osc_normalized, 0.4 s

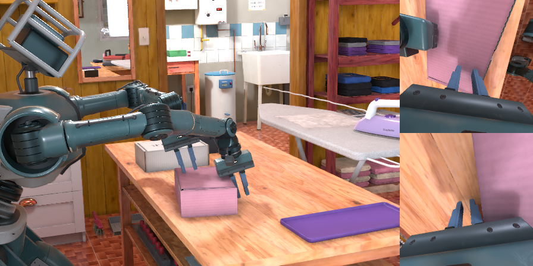R 629 -16 29, 25 -1 -97, -97 3 -25, 17. L 475 46 103, 25 -1 -97, -97 5 -26, 25. Base. Camera 243 -1706 577, 15 97 -20, 99 -16 -3

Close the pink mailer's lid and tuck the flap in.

[0.000, 0.000, 0.000, 0.000, 0.000, 0.000, 0.69, -0.004, -0.002, -0.055, 0.000, 0.000, 0.000, 0.55, 0.000, 0.000, 0.000]
